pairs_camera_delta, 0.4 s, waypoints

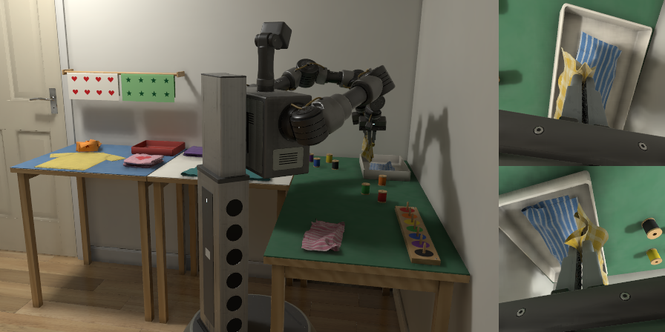R 537 -104 2064, 10 82 56, -98 -1 19, 4. L 562 -148 2235, 25 86 43, 95 -15 -26, 3. Base. Camera 1332, 1 -97 -25

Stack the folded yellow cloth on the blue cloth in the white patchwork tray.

R: position x=+15 y=+14 z=+35 rotation rx=+3.9 ry=+0.3 rz=-1.8 grip=-4 | L: position x=+20 y=+15 z=+34 rotation rx=+2.2 ry=+0.4 rz=-3.4 grip=+3 | base forward=+0 left=+0 turn_left=+0.0
